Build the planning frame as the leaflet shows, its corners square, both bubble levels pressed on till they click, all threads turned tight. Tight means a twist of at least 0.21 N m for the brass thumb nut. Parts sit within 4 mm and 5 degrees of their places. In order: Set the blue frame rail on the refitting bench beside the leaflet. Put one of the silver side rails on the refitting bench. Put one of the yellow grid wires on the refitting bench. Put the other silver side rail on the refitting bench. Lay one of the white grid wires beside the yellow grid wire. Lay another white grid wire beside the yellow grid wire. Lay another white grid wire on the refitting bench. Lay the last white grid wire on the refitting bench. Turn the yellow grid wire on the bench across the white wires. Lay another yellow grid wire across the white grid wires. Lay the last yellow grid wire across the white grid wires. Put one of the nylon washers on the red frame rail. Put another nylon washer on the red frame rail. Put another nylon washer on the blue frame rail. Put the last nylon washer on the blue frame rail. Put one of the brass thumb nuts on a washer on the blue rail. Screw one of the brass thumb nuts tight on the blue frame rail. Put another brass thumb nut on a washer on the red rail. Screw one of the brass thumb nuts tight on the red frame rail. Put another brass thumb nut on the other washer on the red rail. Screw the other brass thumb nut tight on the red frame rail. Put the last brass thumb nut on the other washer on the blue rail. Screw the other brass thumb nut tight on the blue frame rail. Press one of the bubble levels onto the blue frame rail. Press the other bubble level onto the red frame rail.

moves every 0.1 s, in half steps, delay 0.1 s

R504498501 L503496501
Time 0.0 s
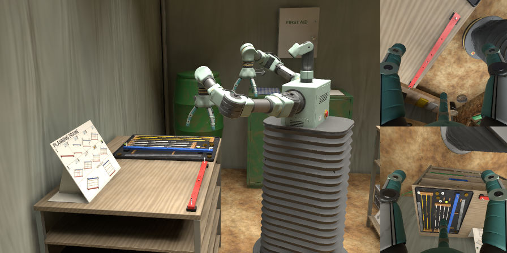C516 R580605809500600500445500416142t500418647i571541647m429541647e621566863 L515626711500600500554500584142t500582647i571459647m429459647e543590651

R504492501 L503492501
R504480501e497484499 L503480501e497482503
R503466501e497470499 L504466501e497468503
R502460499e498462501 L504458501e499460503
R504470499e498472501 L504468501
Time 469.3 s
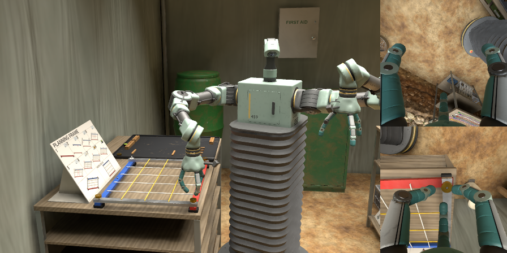C516 R500668613500600500440500420036t500474647i523513647m477513647e487591681 L640610596500600500414500550142t500582647i571459647m429459647e697579626

R499498504500490500500
R499498504
hold
hold
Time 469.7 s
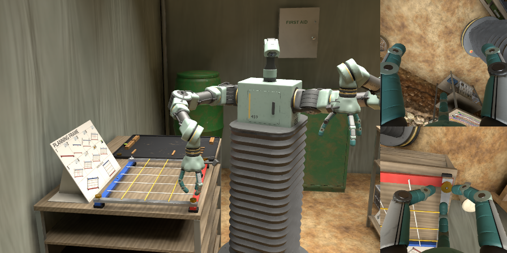C516 R500668613500600500447500415036t500474647i523513647m477513647e486591681 L640610596500600500414500550142t500582647i571459647m429459647e697579626

hold
R500506500
R499514498
R501524496
R501528496
R501532496
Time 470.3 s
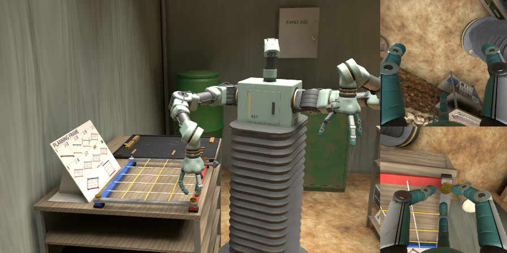C516 R500670613500600500447500415036t500474647i523513647m477513647e487592680 L640610596500600500414500550142t500582647i571459647m429459647e697579626

R499532496
R497526499
R498520501
hold
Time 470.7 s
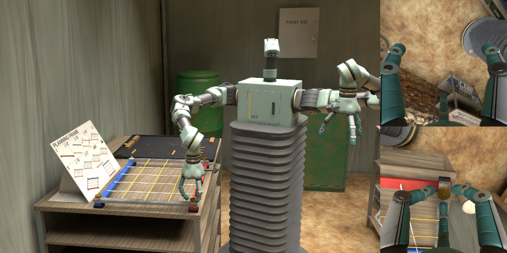C516 R500676611500600500447500415036t500474647i523513647m477513647e489596679 L640610596500600500414500550142t500582647i571459647m429459647e697579626

hold
hold
Rt500504500i496498500m504498500
Rt500509500i492496500m507496500
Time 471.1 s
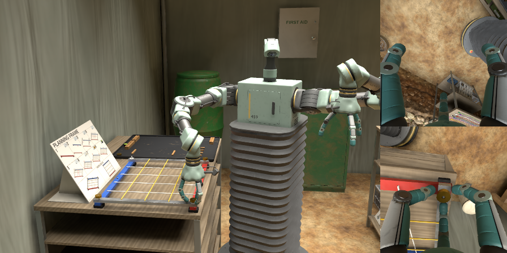C516 R500677611500600500447500415036t500474647i523513647m478513647e489597678 L640610596500600500414500550142t500582647i571459647m429459647e697579626

Rt500506498i491495497m509495497
Rt500502500i497499500m503499500
Rt500504499i495497498m505497498
Rt500513495i484491492m516491492
Rt500521489i475486483m526485483
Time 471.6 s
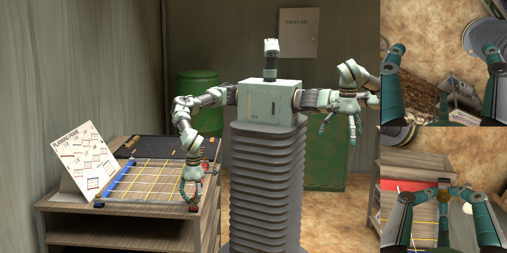C516 R500677611500600500447500415023t500481646i517509647m482510647e489597678 L640610596500600500414500550142t500582647i571459647m429459647e697579626

Rt500522487i472484480m529483479
Rt500521488m528483480
Ri473487482
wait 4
R499494504
hold
hold
Ri472488482m527482480
hold
hold
R499494503500534500500t500524486i468486478m531480476
R499494503498562501500t500525485i467485476m532480474
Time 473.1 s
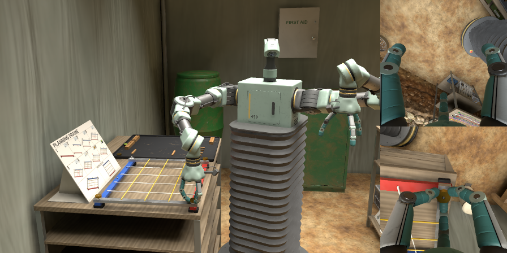C516 R500678611500600500447500415020t500483645i516508646m484510646e489597678 L640610596500600500414500550142t500582647i571459647m429459647e697579626

R499494503498562501500m532479474
Ri465488476
R499492503499516498500m528476475
Ri463490475m527474475
